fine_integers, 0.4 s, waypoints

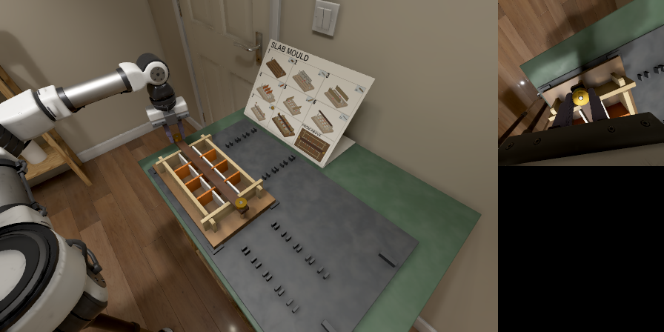R 584 367 107, 0 0 -100, 97 -23 0, 27. Base. Camera 412 -240 596, 40 53 -74, 77 -64 -4
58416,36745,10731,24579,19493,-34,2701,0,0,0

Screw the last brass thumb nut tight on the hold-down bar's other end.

58492,36834,10806,30726,6193,122,1503,-5,0,1
